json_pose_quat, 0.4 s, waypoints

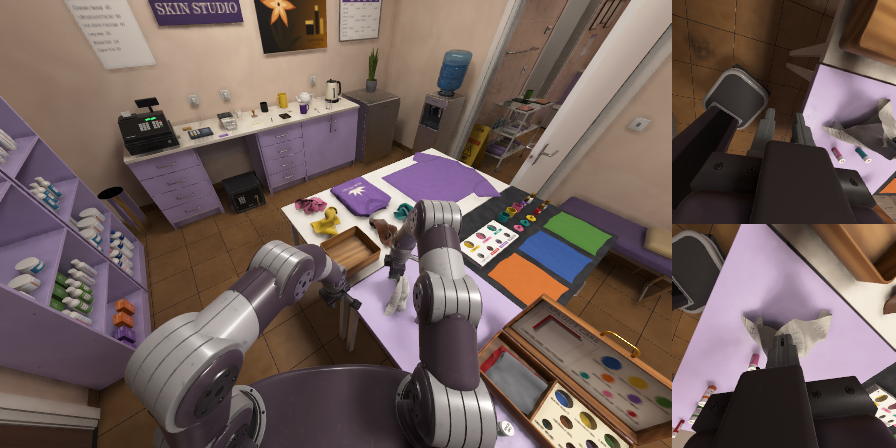R 506 -267 963, 4 -1 -100, 98 -20 4, 2. L 399 -30 989, 13 -5 -99, 56 -82 11, 27. Base. Camera 24 -7 1755, 70 -4 -71, -6 -100 0
{"right": {"position": [0.506, -0.267, 0.963], "rotation": [0.017, 0.775, 0.631, 0.011], "gripper": 0.002}, "left": {"position": [0.399, -0.030, 0.989], "rotation": [0.043, 0.953, 0.294, 0.053], "gripper": 0.027}, "base": [0.000, 0.000, 0.000]}

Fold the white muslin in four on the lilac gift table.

{"right": {"position": [0.504, -0.274, 1.019], "rotation": [0.032, 0.834, 0.551, 0.019], "gripper": 0.000}, "left": {"position": [0.392, -0.034, 0.996], "rotation": [0.042, 0.984, 0.165, 0.050]}}
